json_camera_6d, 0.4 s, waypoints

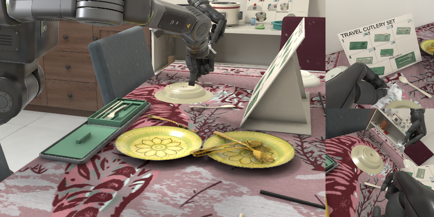R 94 -73 1279, 2 94 35, 25 -34 91, 24, tips 17 19 107, 17 72 108, 6 44 75, -10 41 66, -22 39 60. L 169 -230 1485, -13 99 -10, -94 -10 31, 0, tips 19 -41 125, 25 -52 126, 6 -43 124, -11 -43 56, -22 -42 51. Base. Camera 1197, -1 -95 -32
{"right": {"position": [0.094, -0.073, 1.279], "rotation": [-0.969, -0.068, 0.239, 0.247, -0.341, 0.907], "gripper": 0.024, "thumb": [0.017, 0.019, 0.107], "index": [0.017, 0.072, 0.108], "middle": [0.006, 0.044, 0.075], "ring": [-0.010, 0.041, 0.066], "little": [-0.022, 0.039, 0.060]}, "left": {"position": [0.169, -0.230, 1.485], "rotation": [-0.301, -0.133, -0.944, -0.944, -0.096, 0.314], "gripper": 0.000, "thumb": [0.019, -0.041, 0.125], "index": [0.025, -0.052, 0.126], "middle": [0.006, -0.043, 0.124], "ring": [-0.011, -0.043, 0.056], "little": [-0.022, -0.042, 0.051]}, "base": [0.000, 0.000, 0.000]}

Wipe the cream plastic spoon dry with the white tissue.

{"right": {"position": [0.130, -0.062, 1.330], "rotation": [-0.996, 0.019, 0.091, 0.080, -0.326, 0.942], "gripper": 0.015, "thumb": [0.016, 0.022, 0.107], "index": [0.017, 0.066, 0.107], "middle": [0.006, 0.044, 0.074], "ring": [-0.010, 0.041, 0.065], "little": [-0.022, 0.039, 0.059]}, "left": {"position": [0.169, -0.230, 1.486], "rotation": [-0.301, -0.133, -0.944, -0.944, -0.096, 0.314], "gripper": 0.000, "thumb": [0.016, -0.051, 0.122], "index": [0.022, -0.043, 0.123], "middle": [0.006, -0.042, 0.123], "ring": [-0.010, -0.043, 0.056], "little": [-0.022, -0.042, 0.052]}, "base": [0.000, 0.000, 0.000]}
